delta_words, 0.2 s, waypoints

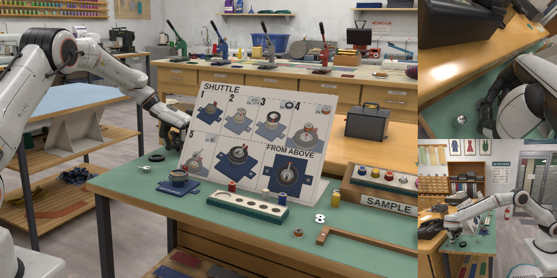R -90 444 1220, 9 100 0, 99 -9 -10, 0, tips 24 54 154, 26 77 156, 9 61 101, -14 57 90, -30 56 82. Camera 447, 1 31 95, 100 -2 0

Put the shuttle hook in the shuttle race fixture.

R left 1 up 8 tipaway 0t500502499i500498499m500500493r500501494l500502495
